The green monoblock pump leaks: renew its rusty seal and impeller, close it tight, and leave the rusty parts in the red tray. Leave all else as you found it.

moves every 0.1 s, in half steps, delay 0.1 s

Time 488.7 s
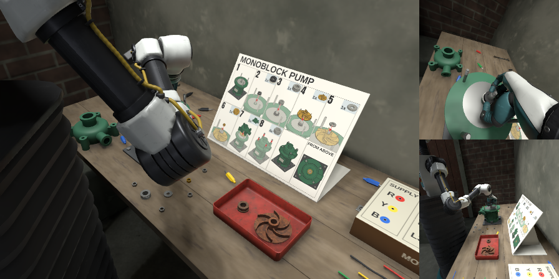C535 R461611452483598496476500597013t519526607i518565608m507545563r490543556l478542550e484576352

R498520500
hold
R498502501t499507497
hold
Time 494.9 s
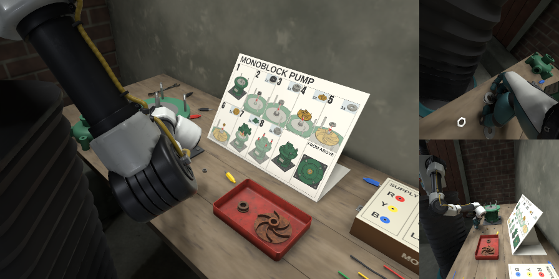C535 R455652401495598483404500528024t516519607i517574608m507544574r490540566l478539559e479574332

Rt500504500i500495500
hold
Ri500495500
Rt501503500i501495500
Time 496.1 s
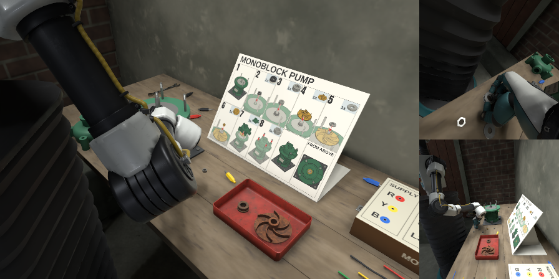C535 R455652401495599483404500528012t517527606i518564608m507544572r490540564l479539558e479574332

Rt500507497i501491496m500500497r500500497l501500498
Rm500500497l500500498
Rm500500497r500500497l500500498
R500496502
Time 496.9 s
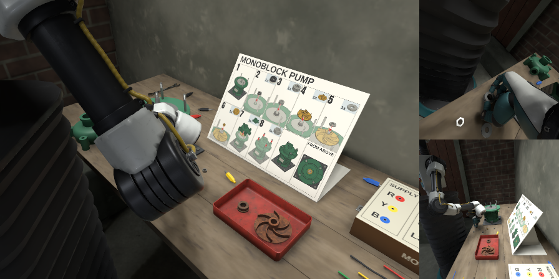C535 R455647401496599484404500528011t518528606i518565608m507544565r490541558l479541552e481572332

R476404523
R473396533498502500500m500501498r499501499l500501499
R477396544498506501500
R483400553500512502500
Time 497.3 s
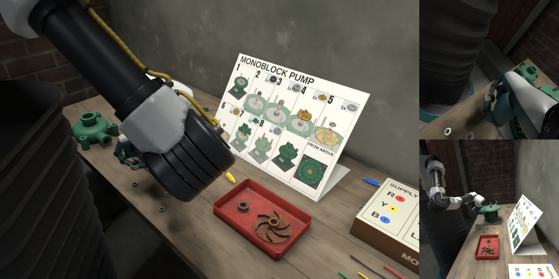C535 R450627406496599483404501529012t518528606i518565608m507545563r490542556l478542551e491564334

R489404561500516500500r500501499
R495408569500522500500
R503416579500530500500
R511426587500536500500
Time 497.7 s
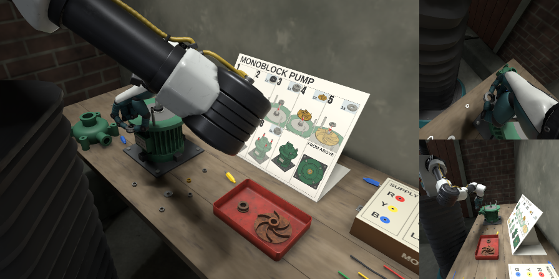C535 R449607419494599484409501542012t518528606i518565608m507545562r490542556l478542551e504554345

R520440594500546502500
R530454596500556500500
R537476592502562500500
R540492586502564500500
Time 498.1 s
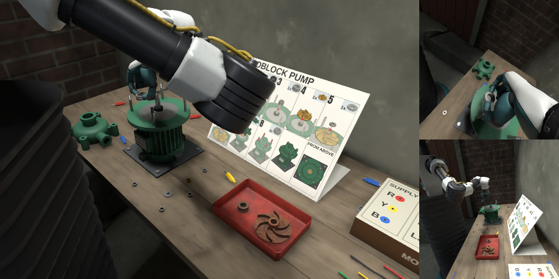C535 R454595439488598487430501571012t518528606i518565608m507545562r490543556l478542551e507552354

R535502566500554498500
R524506543500540498500
R512506519500522498500
hold
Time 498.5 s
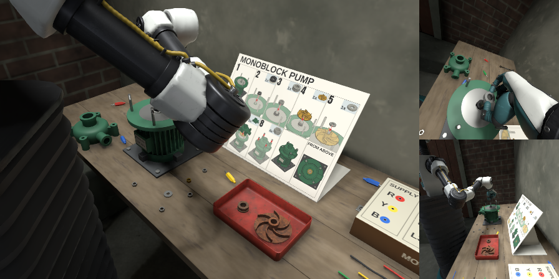C535 R461596452484598492459500591012t518528606i518565608m507545562r490543556l478542551e499563357

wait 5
R498498501
hold
hold
hold
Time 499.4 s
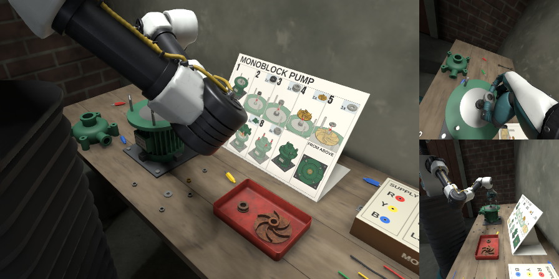C535 R461596452484598493460500591012t518528606i518565608m507545562r490543556l478542551e498564357

R496512501
R496528501
R496534501
R498530501
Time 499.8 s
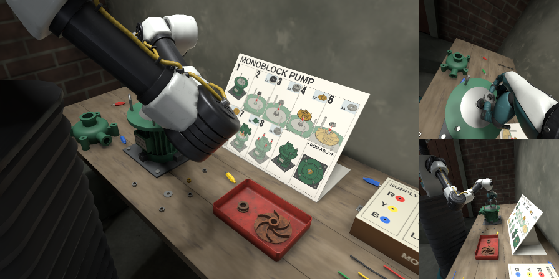C535 R461600452484598493460500591012t518528606i518565608m507545562r490543556l478542551e495567357

R498516501
hold
hold
R498512500
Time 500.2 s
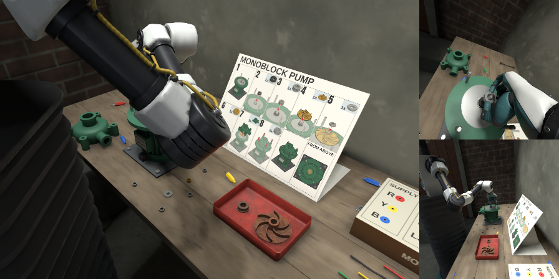C535 R461604452484598493460500591012t518528606i518565608m507545562r490543556l478542551e491570356

R498526500
R498530501
R498528501
R498520501
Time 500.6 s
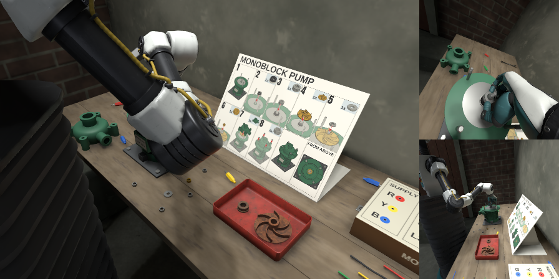C535 R461609452484598493460500591012t518528607i518564608m507545562r490543556l478542551e488573355

R498512500
R498504501
hold
hold
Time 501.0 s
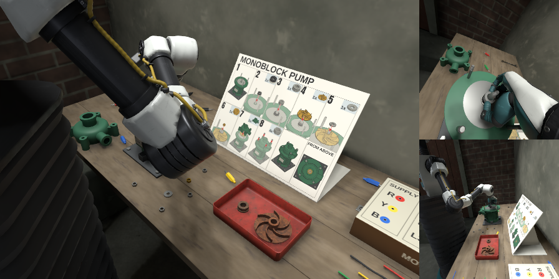C535 R461611452484599493460500591012t518528606i518564608m507545562r490543556l478542551e486574355

hold
hold
R498498501
Rt499506498r500501500
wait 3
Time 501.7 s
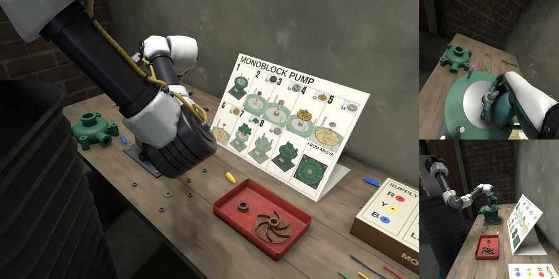C535 R461611452484598493460500591012t518528607i518564608m507545562r490543556l478542551e486574355

R498498501
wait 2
Rt500504498i501493496
Rt500501499i500498499
Rt500499500i500501500
Rt499496500i500504500
Rt499494501i499507500m500500501
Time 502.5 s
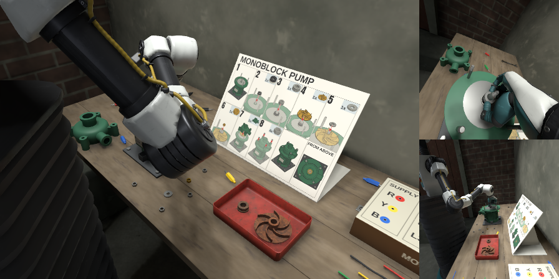C535 R461611452484598493460500591012t518527607i518565608m507545562r490543556l478542551e486574355

Rt499492500i499508500m500499505r500499502l500499501
Rt499497500i499505500m500498507r500498506l501498505
Rt500500499i500501500m500498508r500498504l500498504
R498494500m499500506r500498506l501498506
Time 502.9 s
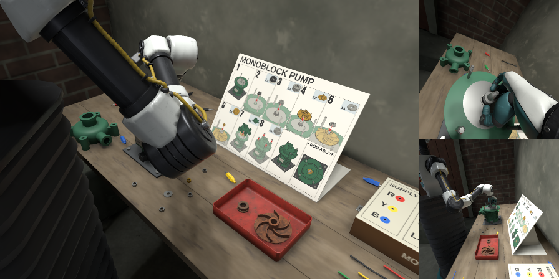C535 R460611452484598493460500591024t517520607i517573608m507544567r490542558l478541552e486574355

R498476500m499501504r500499505
R498458500t500501500l501500504
R498442500m500500502r500500502l500500502
R501434502500502500500r500500501
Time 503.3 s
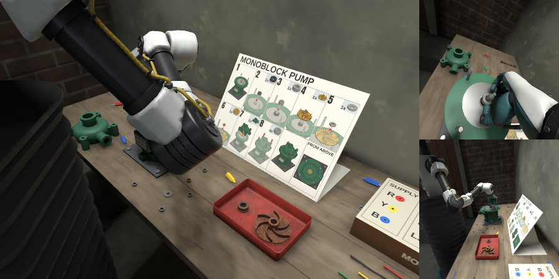C535 R461607452484599493460500591022t517521606i517572608m506544573r490540565l479539559e489572356

R518436509500510500500
R541448518500522500500
R570470526500538500500
R594496529500548500500
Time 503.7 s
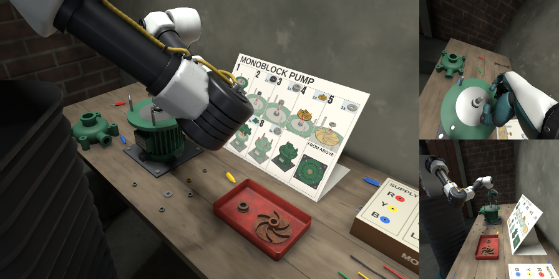C535 R465594454484599494467500594021t517522607i517572608m506543574r490540566l478539560e502559357

R600526519500548500500
R594548505502546500500
R577566482502542500500
R559578461500538498500
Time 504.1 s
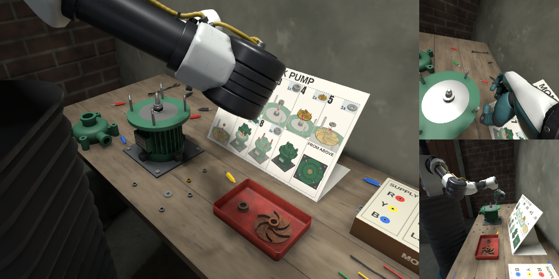C535 R486599458482598500501500600021t517522607i517572608m506543574r490540566l478539560e510546354

R539584442500534498500
R519576433500528500500
R505558439500520500500
R496536458500512498500
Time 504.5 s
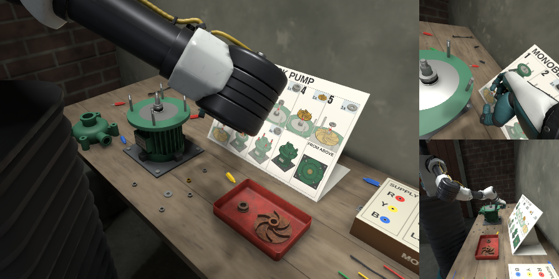C535 R495616447483598505525500597021t517522607i517572608m506543574r490540566l478539560e508547344

R495518478
hold
hold
hold
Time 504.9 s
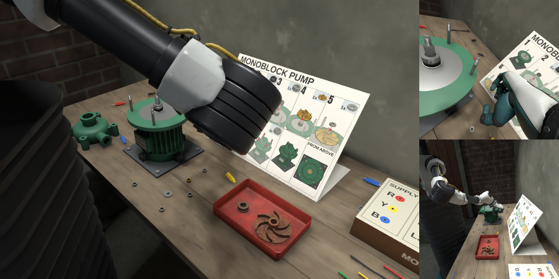C535 R495621441484599506531499595021t517522607i517572608m506543574r490540566l478539560e505549339

hold
hold
B498498496
B494494490
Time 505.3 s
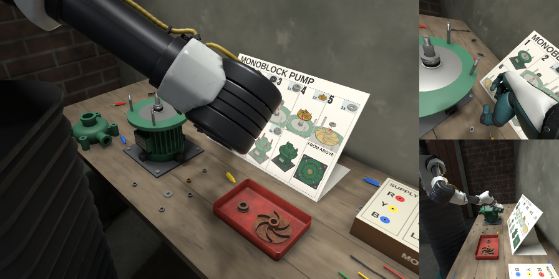C535 R495621441484599506531500595021t517522607i517572608m506543574r490540566l478539560e506549339

B490489483
B486485477
B483481471
B480479466
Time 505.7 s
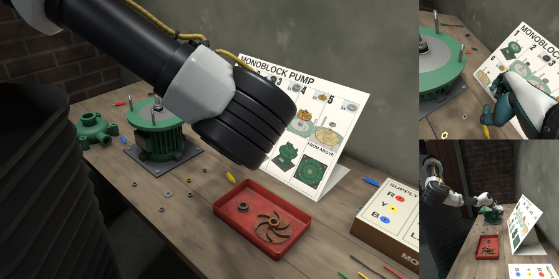C535 R505621431484599506536500593021t517522607i517572608m506543574r490540566l478539560e509549330

B477476460
B474474457
B472472453
B471470451
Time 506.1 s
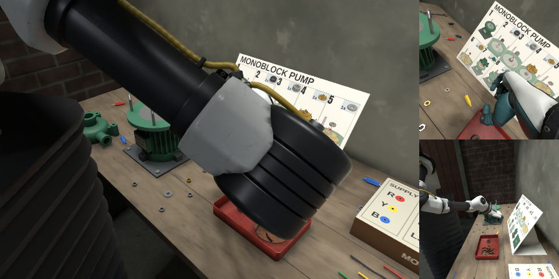C535 R523621406485599508547500588021t517522607i517572608m506543574r490540566l478539560e515549307

B471470451
B470469449
B470470450
B471471452
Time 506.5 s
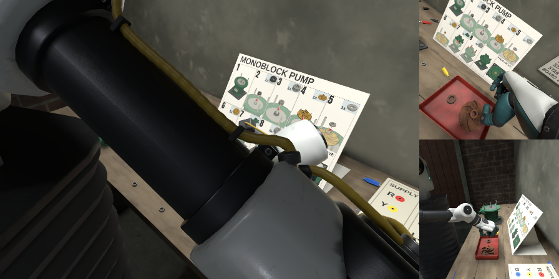C535 R541621373486599511559500581021t517522607i517572608m506543574r490540566l478539560e518549276

B473473455
B476475459
B479477464
B481480468
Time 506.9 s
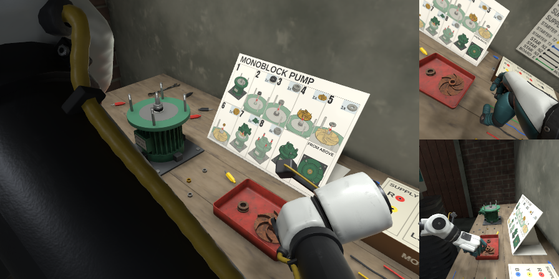C535 R553621342488599512569499572021t517522607i517572608m506543574r490540566l478539560e517549248

B485484474
R499498504 B488488480
B492492487
B496496493
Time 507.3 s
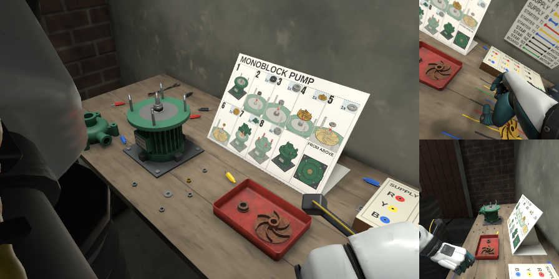C535 R558621324489598513574499567021t517522607i517572608m506543574r490540566l478539560e515550232

hold
hold
hold
hold
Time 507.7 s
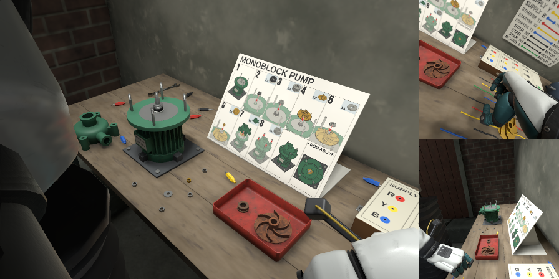C535 R558621323489599513575499566021t517522607i517572608m506543574r490540566l478539560e515550229

hold
hold
hold
hold
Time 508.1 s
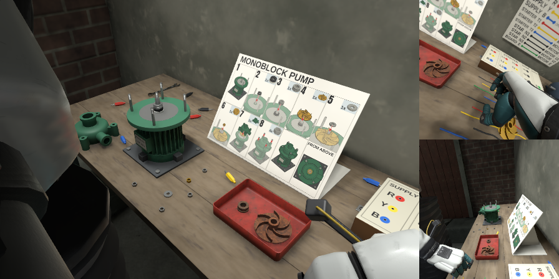C535 R558621322489599513575500566021t517522607i517572608m506543574r490540566l478539560e515549229

R511504490500508500500
R525512473500518500500
R541520452500530500500
R551526436500540500500
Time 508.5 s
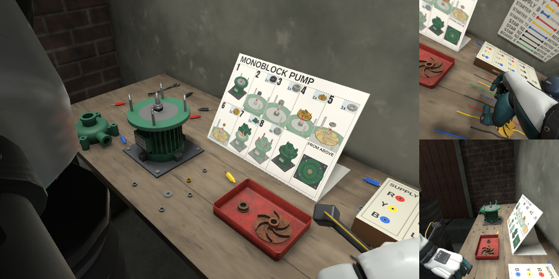C535 R562623319490599514580500560021t517522607i517572608m506543574r490540566l478539560e515548228

R555528427500548500500
R555528427498554500500
R552530431498556500500
R549530434500554500500
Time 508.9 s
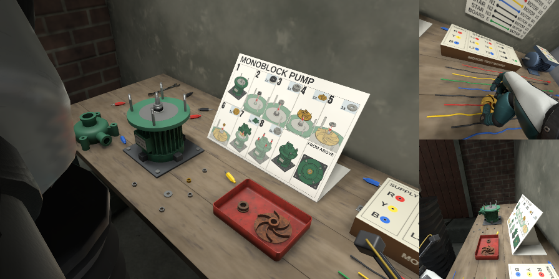C535 R574629303495599516596500527021t517522607i517572608m506543574r490540566l478539560e515546227

R535528449500544500500
R522522468498530500500
R510512486498516500500
hold
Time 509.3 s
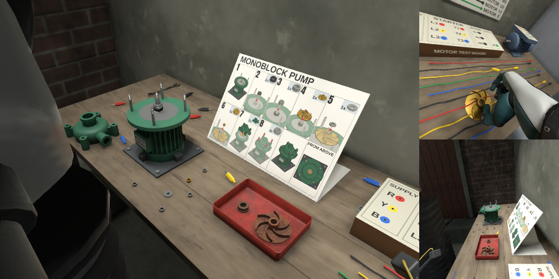C535 R581635294500599517600501499021t517522607i517572608m506543574r490540566l478539560e511552228

hold
hold
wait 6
R499516504
R500538508500500498500
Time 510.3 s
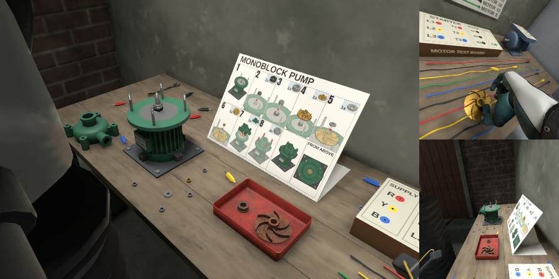C535 R582635294500599517600500499021t517522607i517572608m506543574r490540566l478539560e510553228

R500550508
R499548506
R499540504
R500526502
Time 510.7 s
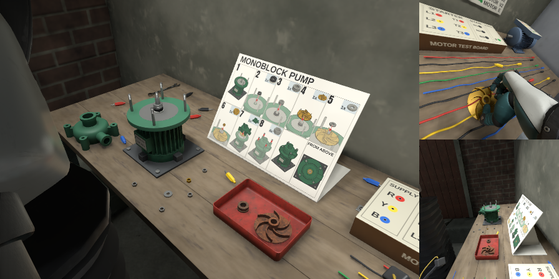C535 R582645295501598517600500499021t517522607i517572608m506543574r490540566l478539560e503565235

R500512502
hold
hold
Rt500505500i500495500
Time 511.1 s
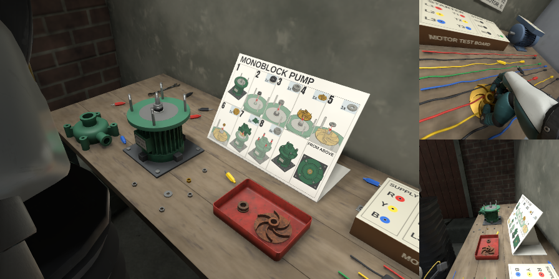C535 R582649295501598517600499499021t517522607i517572608m506543574r490540566l478539560e501568238

hold
Ri500495500
Ri501495500
Ri501495500
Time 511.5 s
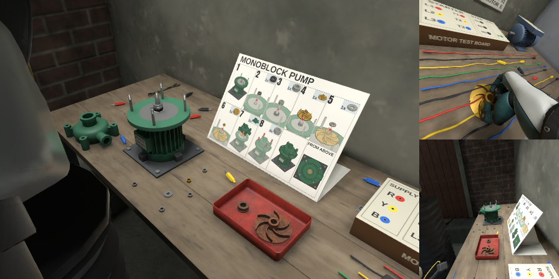C535 R582649295501598517600499499014t517526607i517567608m506543574r490540566l478539560e501568237

Rt501502500i501494500
Rt501503500i500499500
Rt500502499i500497498m500500499
R498498501t500506497i501493496m500500497r500500498l501501498
Rt501510495i502488494r500500497
Rt501510496m500500497r500500497l501500497
